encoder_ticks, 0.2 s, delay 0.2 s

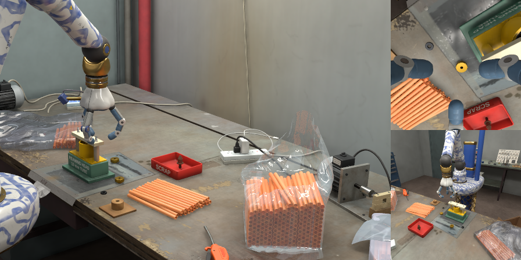R joints -1 21 16 112 -7 48 -8, 461 106 140, 0 0 -100, 87 49 0, 53, tips 0 -35 136, 30 18 136, -30 17 136. Torso joints 480. Base. Camera -387 -1312 718, 61 72 -32, 77 -64 2
2035,2289,2230,3322,1965,2594,1953,53,0,-35,136,30,18,136,-30,17,136,480,0,0,2048

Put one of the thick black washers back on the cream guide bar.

2111,2341,2228,3420,1915,2448,1749,54,0,-35,136,30,18,136,-29,18,136,480,0,0,2048
